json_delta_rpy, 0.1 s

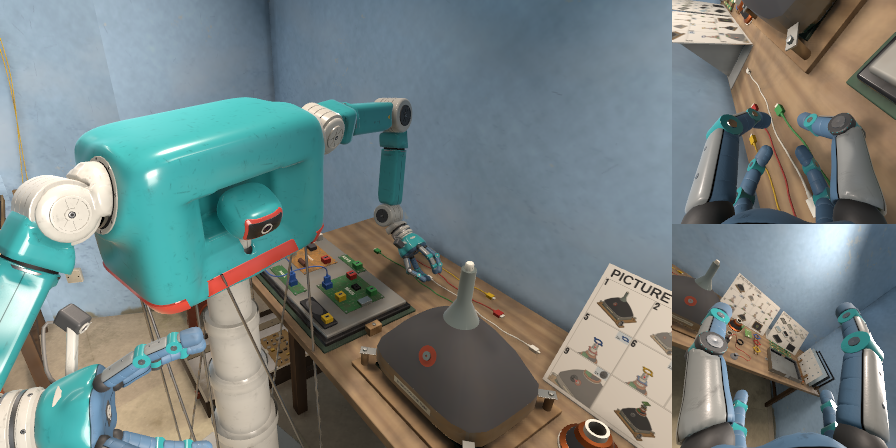R 439 -319 454, 53 84 -7, 85 -53 1, 126, tips 0 -73 123, 72 0 123, 0 72 123, -72 0 123. L 216 522 71, 82 -13 -55, -27 -95 -18, 41, tips 0 28 123, 27 0 123, 0 -27 123, -27 0 123. Base. Camera 742 -454 801, -59 65 -47, 74 67 0

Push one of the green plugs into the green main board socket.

{"left": {"position": {"x": 12.5, "y": 4.8, "z": -4.4}, "rotation": {"roll": 4.3, "pitch": -1.0, "yaw": -3.2}}}
